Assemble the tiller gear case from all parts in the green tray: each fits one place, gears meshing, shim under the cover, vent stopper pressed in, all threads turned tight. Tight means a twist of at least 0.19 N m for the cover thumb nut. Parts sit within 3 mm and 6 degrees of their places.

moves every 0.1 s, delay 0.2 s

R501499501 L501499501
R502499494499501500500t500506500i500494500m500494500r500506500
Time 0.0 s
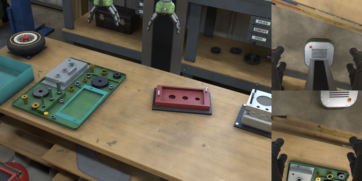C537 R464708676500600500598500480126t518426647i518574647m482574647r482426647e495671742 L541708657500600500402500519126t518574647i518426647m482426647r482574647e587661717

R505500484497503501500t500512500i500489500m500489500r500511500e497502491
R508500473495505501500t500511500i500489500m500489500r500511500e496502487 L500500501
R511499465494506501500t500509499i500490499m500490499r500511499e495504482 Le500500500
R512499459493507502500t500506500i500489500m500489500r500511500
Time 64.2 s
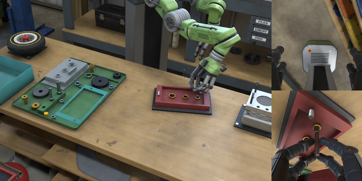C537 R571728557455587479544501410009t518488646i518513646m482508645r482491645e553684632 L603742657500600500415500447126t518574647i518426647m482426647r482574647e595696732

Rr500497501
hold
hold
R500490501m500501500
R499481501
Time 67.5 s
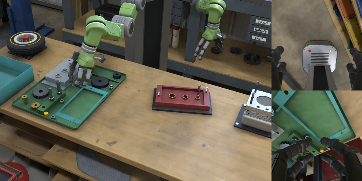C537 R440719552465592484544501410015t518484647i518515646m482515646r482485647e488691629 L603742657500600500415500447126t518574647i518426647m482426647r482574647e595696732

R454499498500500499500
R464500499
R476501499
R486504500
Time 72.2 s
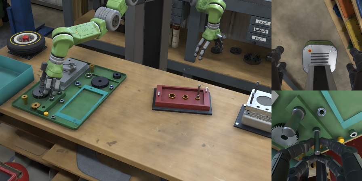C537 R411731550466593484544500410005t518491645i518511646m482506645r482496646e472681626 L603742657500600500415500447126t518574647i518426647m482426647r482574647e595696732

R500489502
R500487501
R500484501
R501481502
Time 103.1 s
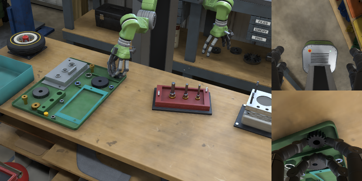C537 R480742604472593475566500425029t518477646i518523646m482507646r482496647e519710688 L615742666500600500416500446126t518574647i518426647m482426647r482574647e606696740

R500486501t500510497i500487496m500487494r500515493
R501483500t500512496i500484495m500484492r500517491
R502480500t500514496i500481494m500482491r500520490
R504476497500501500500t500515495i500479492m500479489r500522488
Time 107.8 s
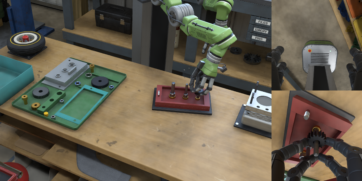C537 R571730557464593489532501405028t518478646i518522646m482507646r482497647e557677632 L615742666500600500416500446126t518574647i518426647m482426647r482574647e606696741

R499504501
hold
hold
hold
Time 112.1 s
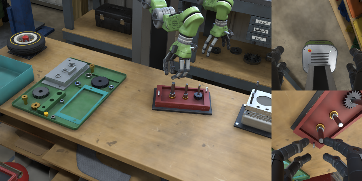C537 R546716565477596483559500419026t518478645i518520645m482520645r482480646e537686645 L615742666500600500416500446126t518574647i518426647m482426647r482574647e606697740

R448499522505484498500
R449500523504484498500m500502501
R450500524504484498500
R450500524505485499500
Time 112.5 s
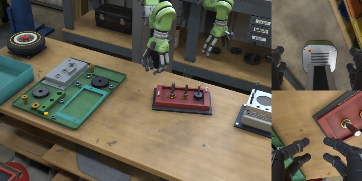C537 R522716575487598483579500438028t518478646i518522646m482521646r482479646e525689655 L615742666500600500416500446126t518574647i518426647m482426647r482574647e606697740

R450499524505485499500
R451500525505485499500
R451500525505485499500
R451499525505486499500
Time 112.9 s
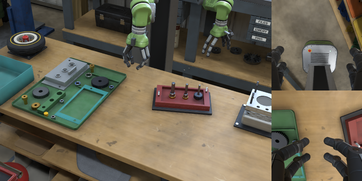C537 R502716585494599486591500458028t518478646i518522646m482522647r482478647e517687662 L615742666500600500416500446126t518574647i518426647m482426647r482574647e606697740

R451499525505486500500
R452499525504486500500
R452499525504487500500
R451500525504487500500e483492502
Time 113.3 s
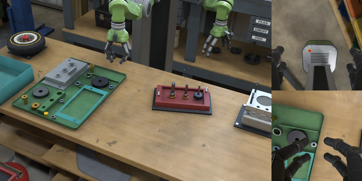C537 R482716596498600492597500478028t518478646i518522646m482522647r482478647e510683667 L615742666500600500416500446126t518574647i518426647m482426647r482574647e606697740

R452506524504487501500e482498500
R456513522504488501500e484503500
R467519517503491501500e489506501
R479523511502494501500e494510502 Le500496501
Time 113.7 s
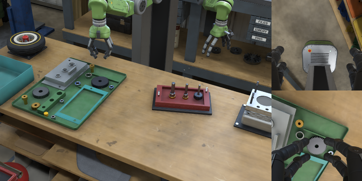C537 R462717607500600497600500497028t518478646i518522646m482522647r482478647e503680669 L615742666500600500416500446126t518574647i518426647m482426647r482574647e606697740

R491521506e498512502
R497514502e501509502
R500508501
R501502501
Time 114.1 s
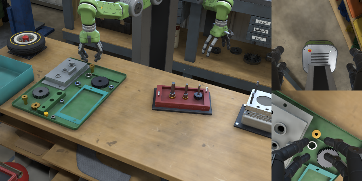C537 R452725612501600500600499506028t518478646i518522646m482522647r482478647e499683669 L614742666500600500416500446126t518574647i518426647m482426647r482574647e606696740

hold
hold
hold
hold
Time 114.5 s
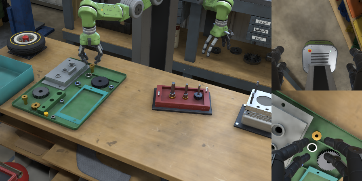C537 R452728612500600500600500506028t518478646i518522646m482522647r482478647e500685670 L615742666500600500416500446126t518574647i518426647m482426647r482574647e606696740

hold
R501499500
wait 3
R500506502
R500514502
R500518501
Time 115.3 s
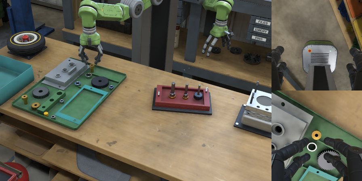C537 R452728612500600500600500506028t518478646i518522646m482522647r482478647e500685669 L615742666500600500416500446126t518574647i518426647m482426647r482574647e606696740

R500517501499500500500
R500514501
R501512502
R501508501
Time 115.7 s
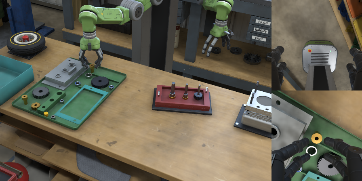C537 R452734612500600500600500506028t518478646i518522646m482522647r482478647e500689670 L615742666500600500416500446126t518574647i518426647m482426647r482574647e606696740

R500505501
R500502501
hold
hold
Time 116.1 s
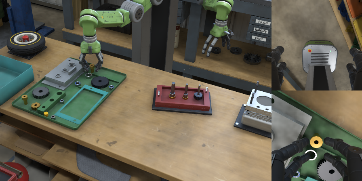C537 R452739612500600500600500506028t518478646i518522646m482522647r482478647e500691670 L615742666500600500416500446126t518574647i518426647m482426647r482574647e606696740

Rt500502500i500498500m500497500r500503500
Rt500504500i500496500m500495500r500505500
Rt500504500m500495500
Rt500504500i500496500m500495500r500505500
Rt500499500i500501500m500495500r500505500
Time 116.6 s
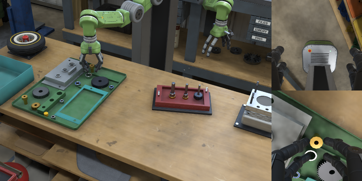C537 R452739612500600500600500506025t518480646i518521646m482520647r482480647e500691670 L615742666500600500416500446126t518574647i518426647m482426647r482574647e606696740

Rm500495500r500505500
Rm500495500r500505500
Rm500495500r500505500
Rm500495500r500505500
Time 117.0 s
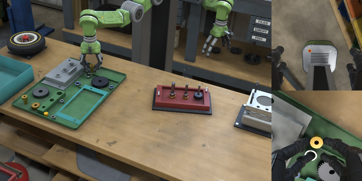C537 R452739612500600500600500506024t518480647i518520647m482514647r482486647e500691670 L615742666500600500416500446126t518574647i518426647m482426647r482574647e606696740

Rm500495500r500505500
Rm500495500r500505500
Rt500503499i500497499m500497498r500503498
Rt500508498i500489497m500491495r500509495
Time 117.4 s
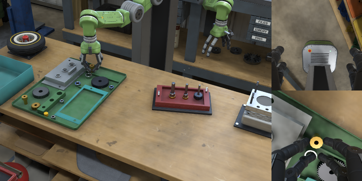C537 R452739612500600500600500506025t518480647i518521646m482509647r482491647e500691670 L615742666500600500416500446126t518574647i518426647m482426647r482574647e606696740

Rt500505500i500496500m500497500r500503500
Rt500501499i500498499m500497499r500503499
Rt500506498i500491497m500490496r500510496
Rt500511495i500483493m500483491r500517491
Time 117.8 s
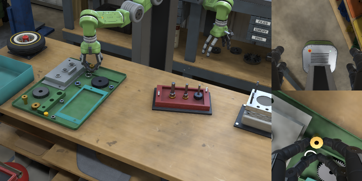C537 R452739612500600500600500506021t518482646i518519646m482506646r482494646e500691670 L615742666500600500416500446126t518574647i518426647m482426647r482574647e606696740

Rm500483491r500517491
Rt500512496i500483494m500482491r500518491
hold
hold
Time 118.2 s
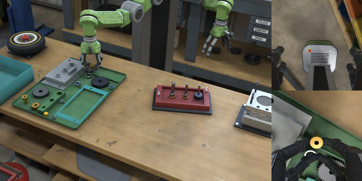C537 R452739612500600500600500506020t518482646i518518646m482505646r482495646e500691671 L615742666500600500416500446126t518574647i518426647m482426647r482574647e606696740

R500496501
R500494501
R500492501
R500491502
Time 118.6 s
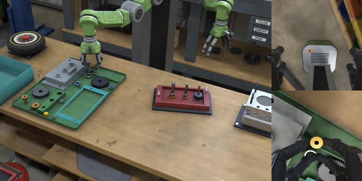C537 R452739612500600500600500506019t518483646i518518646m482505646r482495646e500691670 L615742666500600500416500446126t518574647i518426647m482426647r482574647e606696740

R500489502
R500487502
R499484504
R496483508
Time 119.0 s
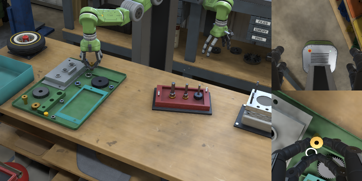C537 R452735612500600500600500506019t518483646i518518646m482505646r482495646e500689670 L615742666500600500416500446126t518574647i518426647m482426647r482574647e606696740

R492486516
R487491524
R481495533
R477498540
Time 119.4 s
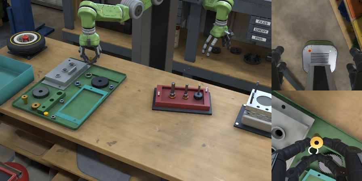C537 R451729615500600499600500506019t518483646i518518646m482505646r482495646e500686672 L615742666500600500416500446126t518574647i518426647m482426647r482574647e606696740

R474499544
R473500545
R474503545
R475506542
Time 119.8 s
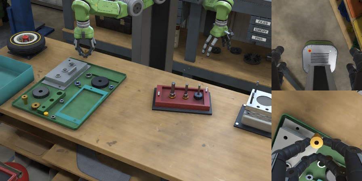C537 R442728630500600499600500506019t518483646i518518646m482505646r482495646e499686678 L615742666500600500416500446126t518574647i518426647m482426647r482574647e606696740

R481513534
R487519523
R494519512
R498513504
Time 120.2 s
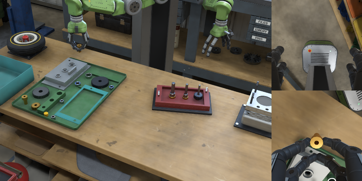C537 R432731647500600499600500506019t518483646i518518646m482505646r482495646e498687684 L615742666500600500416500446126t518574647i518426647m482426647r482574647e606696740

R500506501
R501502501
hold
hold
